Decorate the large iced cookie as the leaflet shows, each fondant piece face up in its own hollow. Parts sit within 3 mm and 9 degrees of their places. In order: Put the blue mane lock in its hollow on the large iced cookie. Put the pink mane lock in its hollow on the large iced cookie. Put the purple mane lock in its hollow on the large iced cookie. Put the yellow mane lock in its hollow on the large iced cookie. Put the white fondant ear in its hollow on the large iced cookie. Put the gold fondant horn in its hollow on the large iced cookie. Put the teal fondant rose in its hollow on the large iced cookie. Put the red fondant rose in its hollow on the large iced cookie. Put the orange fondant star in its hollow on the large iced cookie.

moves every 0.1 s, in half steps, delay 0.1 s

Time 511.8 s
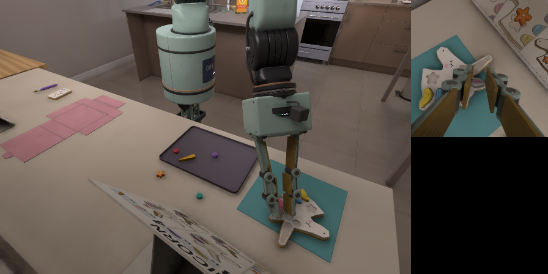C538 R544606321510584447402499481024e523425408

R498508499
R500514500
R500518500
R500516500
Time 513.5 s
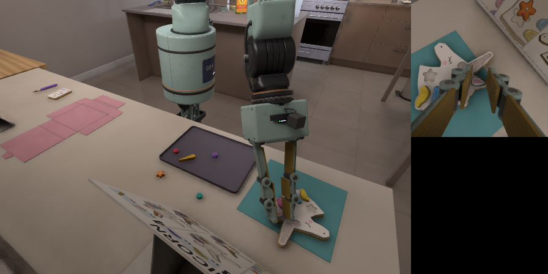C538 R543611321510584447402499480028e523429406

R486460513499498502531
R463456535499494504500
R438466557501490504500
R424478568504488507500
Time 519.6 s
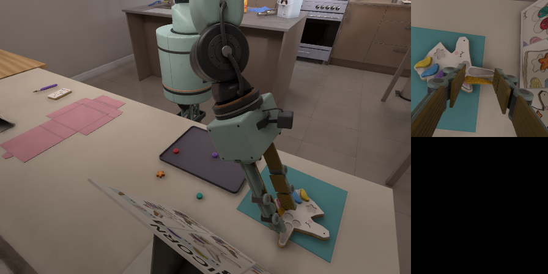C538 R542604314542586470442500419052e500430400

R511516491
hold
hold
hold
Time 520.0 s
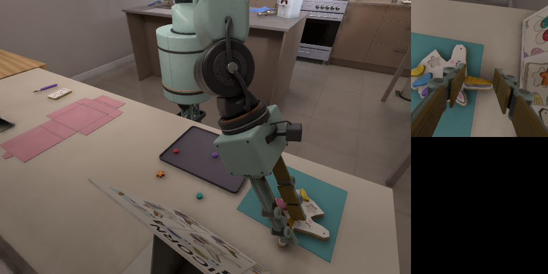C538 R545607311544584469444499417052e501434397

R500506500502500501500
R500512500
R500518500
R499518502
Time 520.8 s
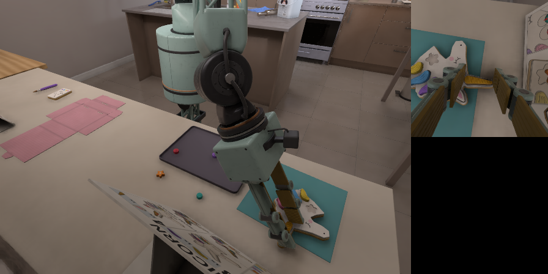C538 R545610311544584470444500417052e501437396

R500502500500498500515
R500502500500498500504
hold
hold
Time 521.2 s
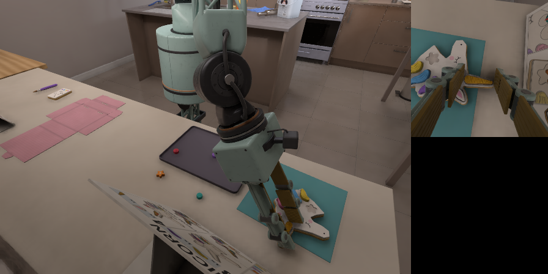C538 R545611311545584470444500417063e501437395

R500498500
hold
R500496500
R500482500
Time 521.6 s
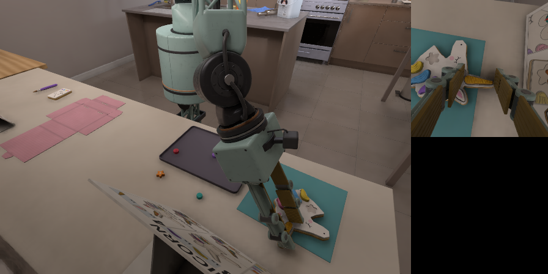C538 R545611311545584470444500417056e501437396

R495464503500502500465
R470454518502504501500
R438460534502508501500
R412474546502510501500
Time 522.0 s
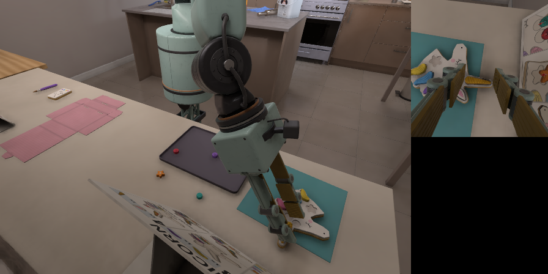C538 R543605312544584469443500418047e500432399

R401488555504512501500
R399500556503512503500
R398506558505512504500
R396510560505512504500
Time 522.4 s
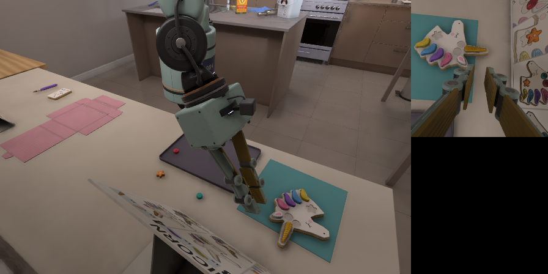C538 R524601322541585466436500423021e488424404

R399516556505512504500
R410522551505510504500
R427526544505508504500
R452530528503506503500
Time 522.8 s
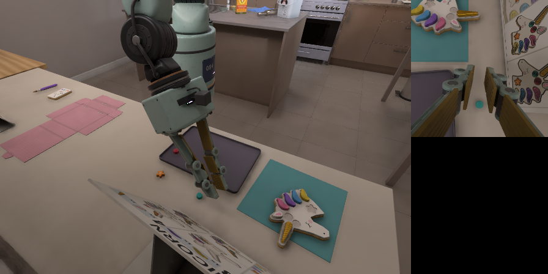C538 R504603333537586464430500429021e476421406

R475528514
R493520504
R499508502
hold
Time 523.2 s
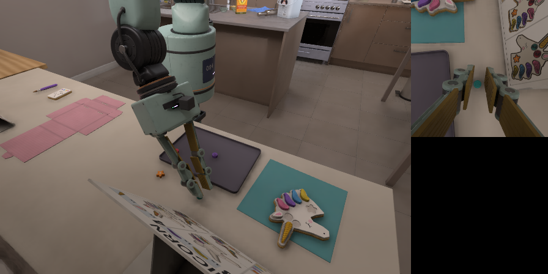C538 R497608337536586464428500430021e471423405

hold
R500508500
R500518500
R498524499
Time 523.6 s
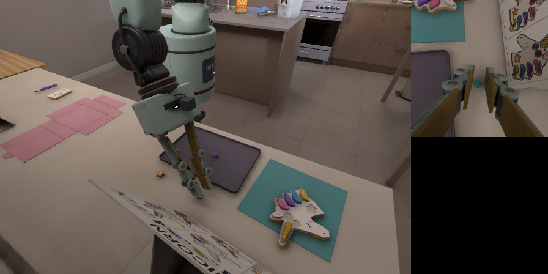C538 R498609337535587464428500430021e472423404

R498522499
R500516500
R500512500
hold
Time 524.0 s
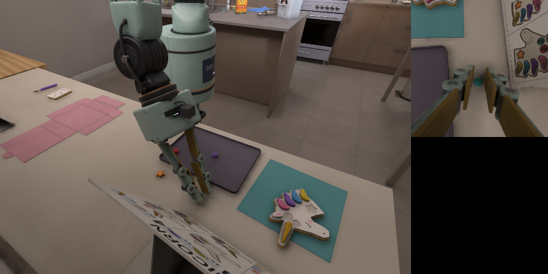C538 R497613337535587464428500430021e471427402

hold
R500500500
R500500500500500500489
hold
hold
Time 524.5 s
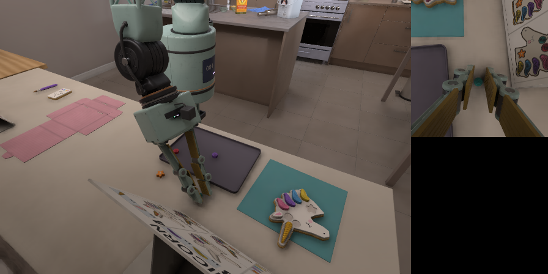C538 R497614337535587464428500430021e471428402

hold
hold
hold
R500484500500500500494
R504466499500500500504
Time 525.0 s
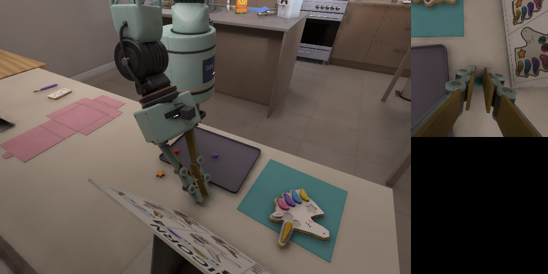C538 R497614337535587464428500430015e471428402

R525450493502498501500
R553450482502494501500
R579462471502490501500
R593476464500486500500
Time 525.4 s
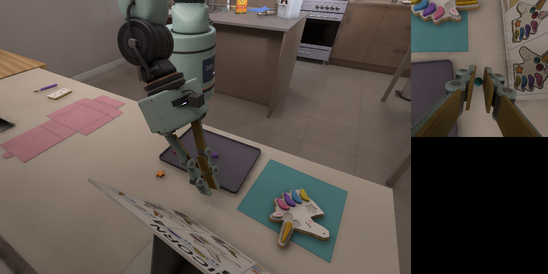C538 R504604335536587466430500429015e475421406

R601488460500486500500
R601492460499486498500
R601496460499488498500
R603500459497486497500
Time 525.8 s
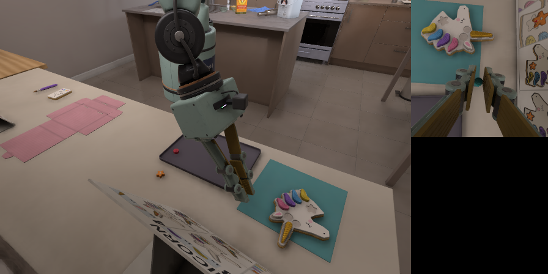C538 R525602327538587470437501422015e489421405

R603504461497486497500
R598506462497488497500
R587510465499490498500
R571516470499490498500
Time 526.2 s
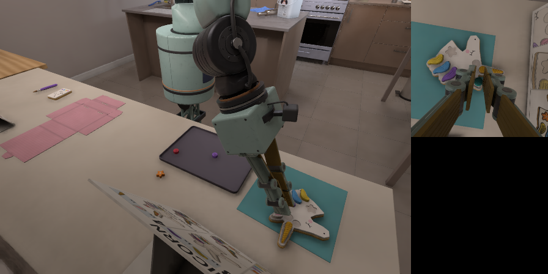C538 R545603319541587474445501417015e501427402

R545518482
R521520491
R507514498
R501506498499500498500
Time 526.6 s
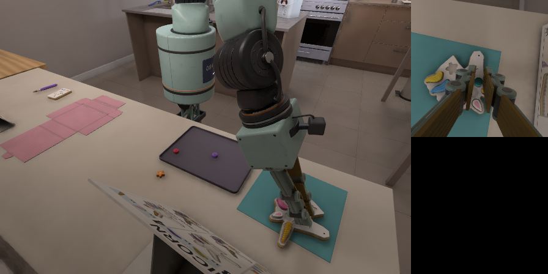C538 R554607316542587475448501415015e508432399

R498500499
hold
hold
hold
R500506500
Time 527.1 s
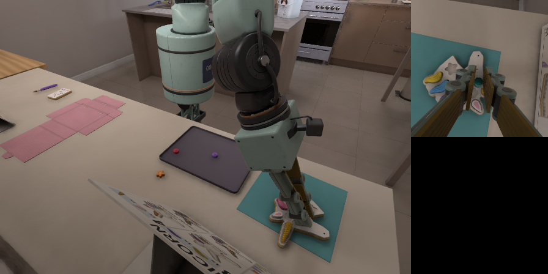C538 R554607316543587475448501415015e507433399

R500512500
R500518500
R500516500
R500512500498500499500
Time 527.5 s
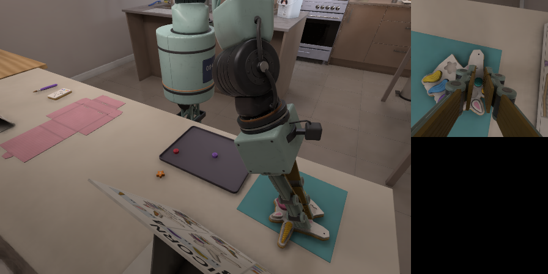C538 R554609316543587475448501414015e508435398

R500508500
hold
R500502500
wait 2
R500500500500500500514
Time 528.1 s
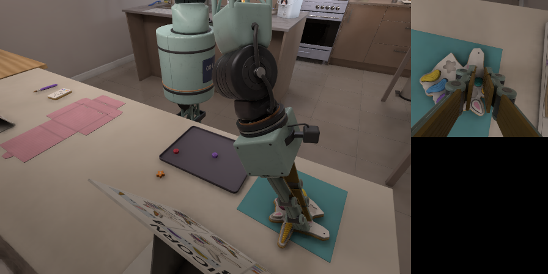C538 R554611316543587474448500414015e508436397

R500500500500500500504
hold
hold
hold
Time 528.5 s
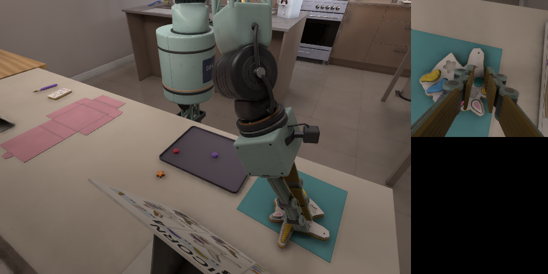C538 R554611316543587474448500414019e508436397

hold
R500492500
R500474500
R486460513500502500504
R461458535500508500500
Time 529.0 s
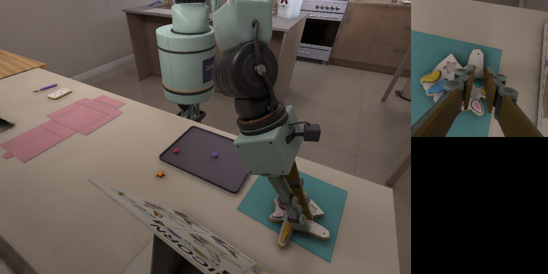C538 R554609316543586474448500414019e507434398

R435466552502514501500
R422478567504516501500
R417490572505518504500
R414498575507518506500
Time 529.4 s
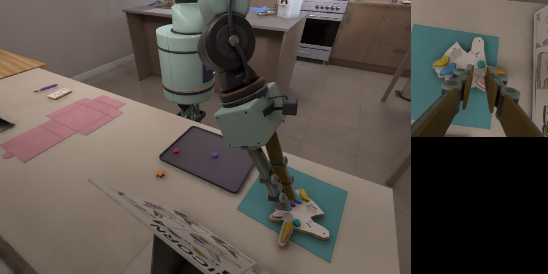C538 R542601325541587471441500419023e501424405

R414500575507518506500
R413502577507518506500
R413504579505518504500
R413504577504518501500
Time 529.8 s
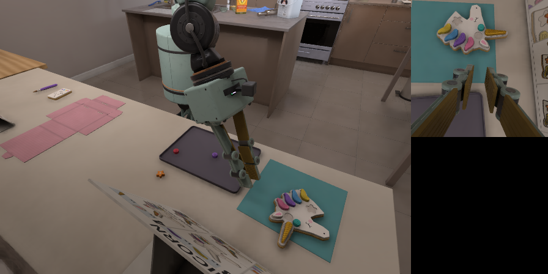C538 R524600340534588467431500428023e493416410

R413506577500518500500
R416506576497518497500
R416506576495518496500
R415508573493518494500
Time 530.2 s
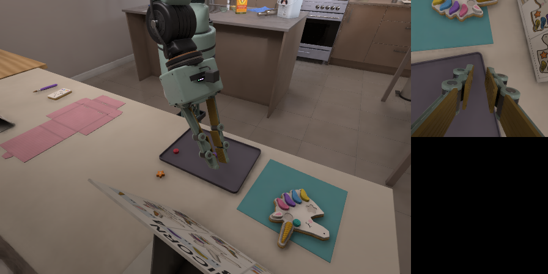C538 R507601355531587461422500438023e482412413

R414510575493518494500
R415510573491518493500
R422512569493516496500
R431516559495516496500
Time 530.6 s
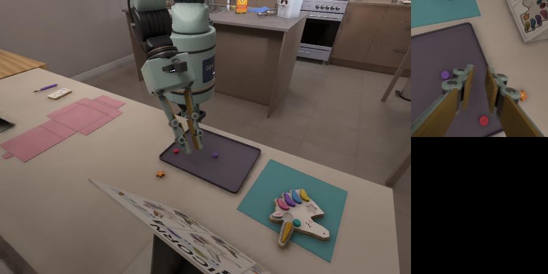C538 R489602371529583452414500449023e465414413

R448522543498512499500
R468524526500506500500
R487520511
R497510503502502501500
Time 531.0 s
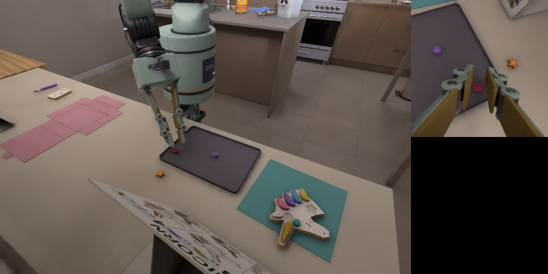C538 R478606380526581447410500456023e452420411

hold
hold
hold
R501510498
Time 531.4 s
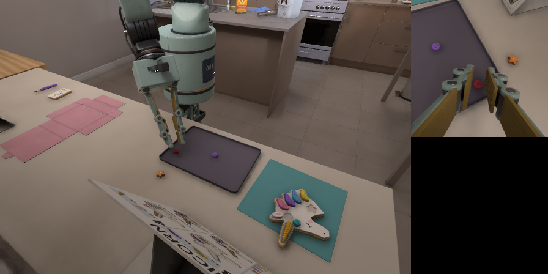C538 R477607381526581448410500456023e451421410

R501518498498500501500
R499524498
R500522500
R500516500
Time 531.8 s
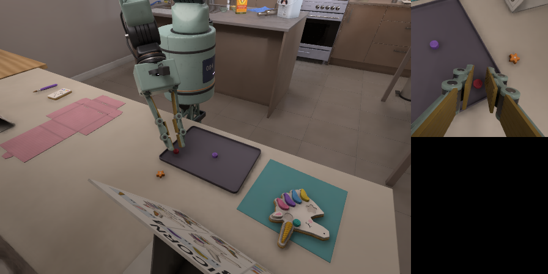C538 R477610381525581447410500456023e451425407

R500514500
hold
hold
hold
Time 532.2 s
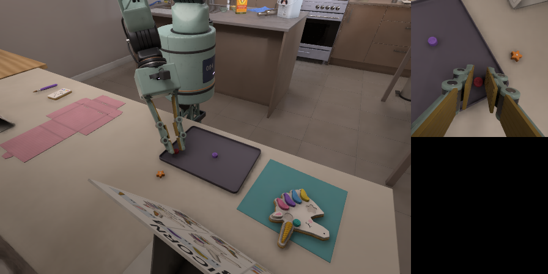C538 R477613381525581447410500456023e450428405

R500500500500500500490
hold
hold
hold
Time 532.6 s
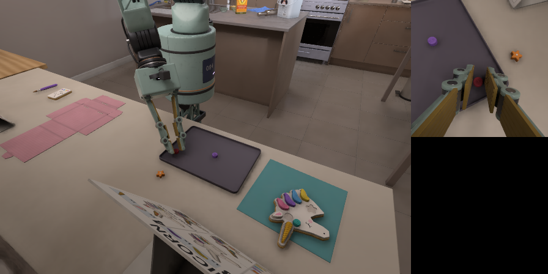C538 R477613381525581447410500456022e450428405

R500500500500500500493
hold
hold
hold
R501480498
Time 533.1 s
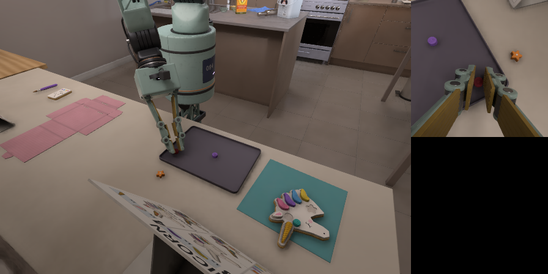C538 R477613381525581447410500456017e450428405

R505462495
R532454476502500501500
R560460451504498501500
R582474430507498504500
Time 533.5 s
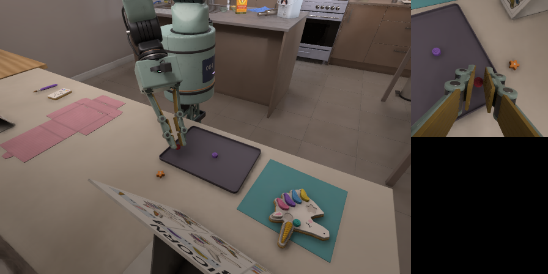C538 R481606377526581447410500456017e454422409

R588480425509498505500
R591488422509500507500
R590490424509498507500
R590492426505498504500
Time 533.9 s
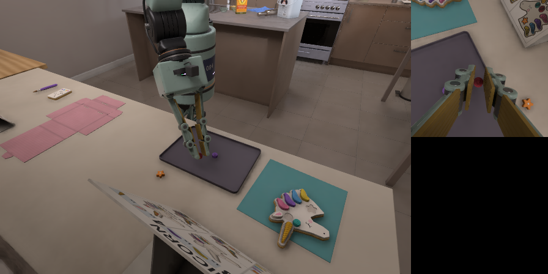C538 R499602362524585453411500455017e477413412

R591496422503498503500
R591498422500498500500
R592498425494498498500
R590500424489500495500
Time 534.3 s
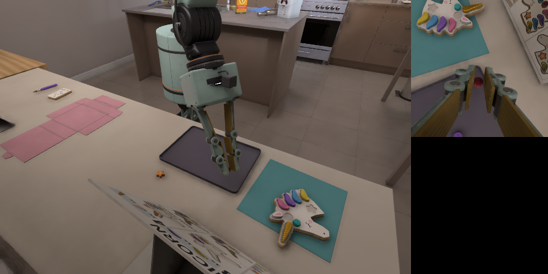C538 R518602346522587456411500454017e495413412

R592502425487498494500
R590506424487498494500
R590508426488498492500
R579512433490498493500
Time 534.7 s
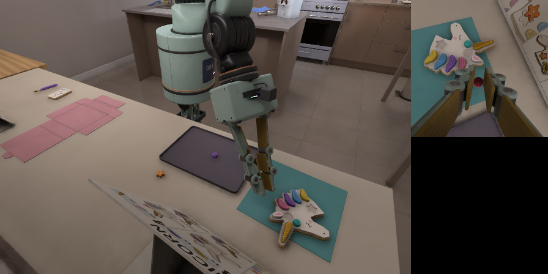C538 R537602331525584452412499453017e508418409

R566516444491498495500
R544518463
R523520479
R506514493
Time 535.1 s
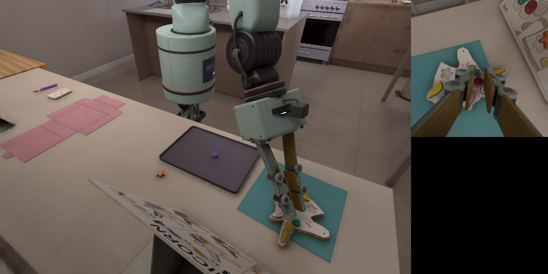C538 R550606321527582449412499452017e516426406

R501508498
hold
hold
R499506502
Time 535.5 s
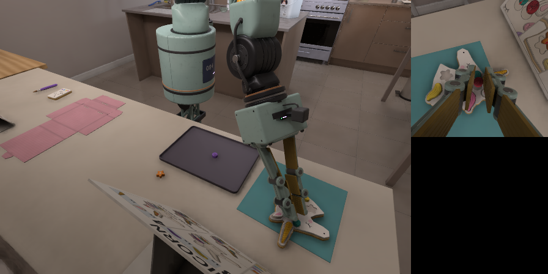C538 R550607320528581448412499452017e517428404

R499512504
R499516502
R499516502
R500512500
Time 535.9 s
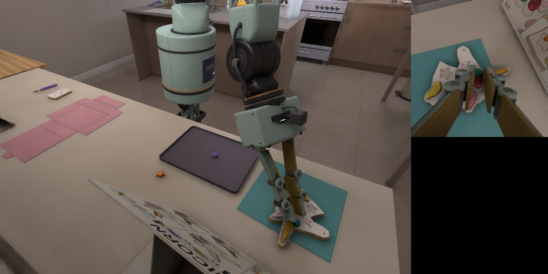C538 R550609320528581448412499452017e517429403

R500508500
R500504500
hold
hold
R500500500501500498514
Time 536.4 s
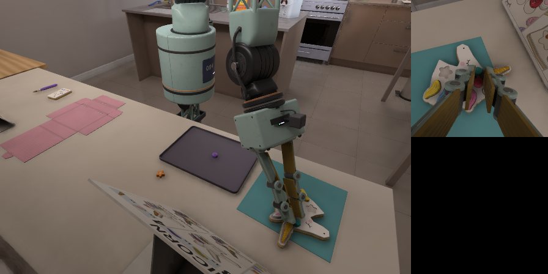C538 R550611321528581448412499452017e517431402

R500500500501500498504
R500500500500500500500
R500500500
hold
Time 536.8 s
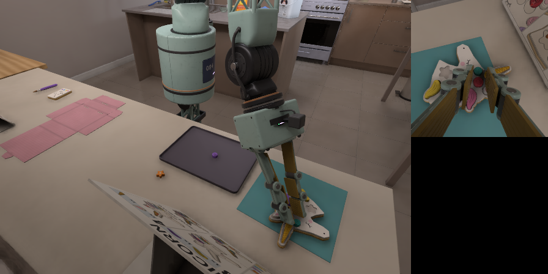C538 R550611321528581448412500452021e517431402

hold
R500490500
R500474500
R483460508500502500508
R452458522501504502500
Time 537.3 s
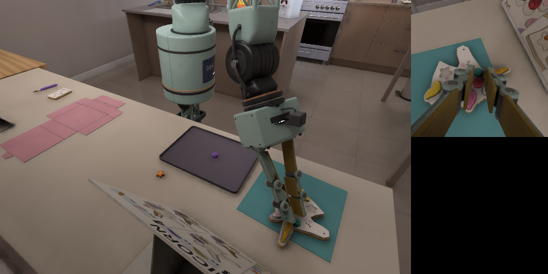C538 R550609320528581448412500452021e517429403

R422466534503508503500
R405480541507510506500
R398492544510510507500
R394498544514512510500
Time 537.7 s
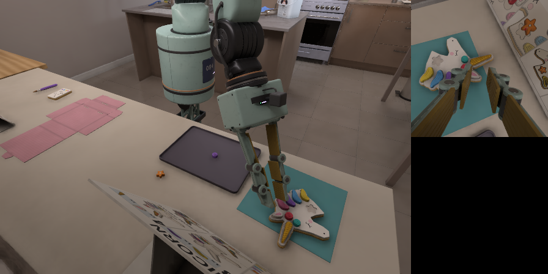C538 R536601326524582448410499456029e509420408

R394498544514512508500
R395502547512514508500
R392502544507514504500
R393504546503514503500
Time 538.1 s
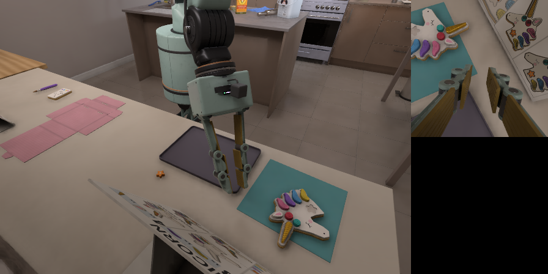C538 R515601336516587453407498464029e498415411

R393506546502516501500
R395508547499518498500
R396510545499518498500
R396512545499518498500
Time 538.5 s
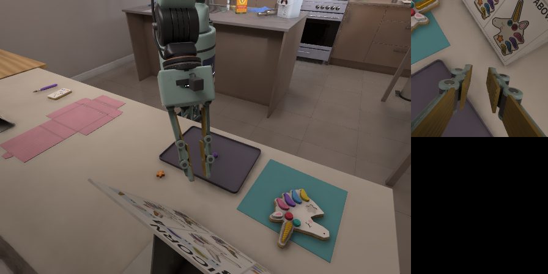C538 R494602345512587452404499474029e483413412

R405514541498516499500
R414518538500514500500
R437522526501512502500
R463524514503508503500
